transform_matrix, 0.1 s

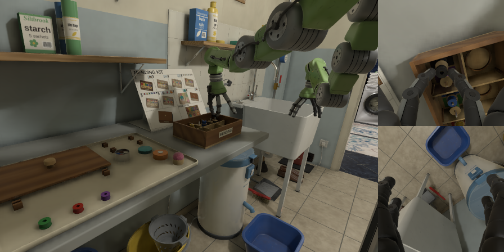R 292 -584 61, 0 0 -100, 68 73 0, 126, tips 18 -74 147, 18 74 147, -18 74 147, -18 -74 147. L 578 -157 87, -6 -16 -99, -95 31 1, 126, tips 18 103 129, 18 -103 128, -18 -16 154, -18 19 154. Base. Camera 7 698 331, 63 -71 -31, -74 -67 5
right matrix: -0.729 0.685 0.000 0.292 0.685 0.729 0.003 -0.584 0.002 0.002 -1.000 0.061; gripper: 0.126; thumb: 0.018 -0.074 0.147; index: 0.018 0.074 0.147; middle: -0.018 0.074 0.147; ring: -0.018 -0.074 0.147
left matrix: -0.301 -0.952 -0.061 0.578 -0.939 0.307 -0.158 -0.157 0.169 0.010 -0.986 0.087; gripper: 0.126; thumb: 0.018 0.103 0.129; index: 0.018 -0.103 0.128; middle: -0.018 -0.016 0.154; ring: -0.018 0.019 0.154
base: 0.000 0.000 0.000

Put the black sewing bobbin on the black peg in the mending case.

right matrix: -0.729 0.685 0.001 0.292 0.685 0.729 0.004 -0.584 0.002 0.003 -1.000 0.061
left matrix: -0.300 -0.952 -0.062 0.578 -0.939 0.306 -0.158 -0.157 0.169 0.011 -0.986 0.080; middle: -0.018 -0.014 0.153; ring: -0.018 0.017 0.154
